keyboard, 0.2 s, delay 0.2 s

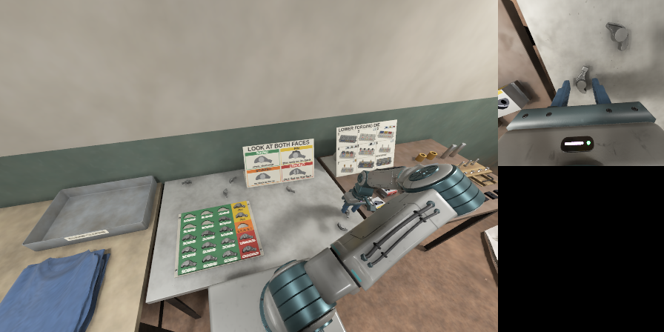R 502 758 489, 0 100 -1, -100 -1 -9, 42. Base. Camera 787, 0 68 73, 100 0 0

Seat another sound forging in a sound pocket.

> f1
